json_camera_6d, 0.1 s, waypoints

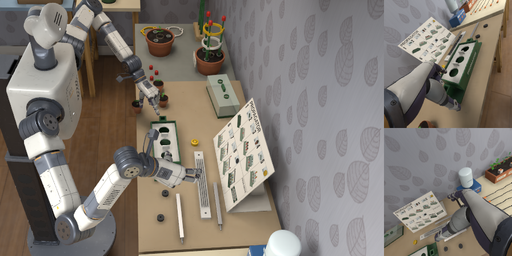R -30 113 1370, 27 -13 95, 84 52 -17, 96, tips 15 -12 123, 24 105 124, 6 106 125, -10 40 66, -21 39 60. L -199 -88 2036, 2 83 56, -79 -33 52, 64, tips 15 8 124, 15 -100 126, 6 -43 74, -10 -40 66, -21 -39 60. Camera 2295, 7 -70 -71
{"right": {"position": [-0.030, 0.113, 1.370], "rotation": [0.474, -0.845, -0.248, 0.838, 0.520, -0.169], "gripper": 0.096, "thumb": [0.015, -0.012, 0.123], "index": [0.024, 0.105, 0.124], "middle": [0.006, 0.106, 0.125], "ring": [-0.010, 0.040, 0.066], "little": [-0.021, 0.039, 0.060]}, "left": {"position": [-0.199, -0.088, 2.036], "rotation": [-0.619, 0.450, -0.644, -0.785, -0.331, 0.524], "gripper": 0.064, "thumb": [0.015, 0.008, 0.124], "index": [0.015, -0.100, 0.126], "middle": [0.006, -0.043, 0.074], "ring": [-0.010, -0.040, 0.066], "little": [-0.021, -0.039, 0.060]}}

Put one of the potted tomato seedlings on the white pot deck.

{"right": {"position": [-0.029, 0.113, 1.370], "rotation": [0.478, -0.842, -0.250, 0.833, 0.525, -0.174], "gripper": 0.096, "thumb": [0.015, -0.012, 0.123], "index": [0.023, 0.106, 0.124], "middle": [0.005, 0.106, 0.125], "ring": [-0.010, 0.040, 0.066], "little": [-0.021, 0.039, 0.060]}, "left": {"position": [-0.210, -0.099, 2.047], "rotation": [-0.545, 0.434, -0.717, -0.838, -0.293, 0.460], "gripper": 0.064, "thumb": [0.014, 0.007, 0.124], "index": [0.015, -0.101, 0.125], "middle": [0.006, -0.043, 0.074], "ring": [-0.010, -0.041, 0.066], "little": [-0.021, -0.040, 0.060]}}
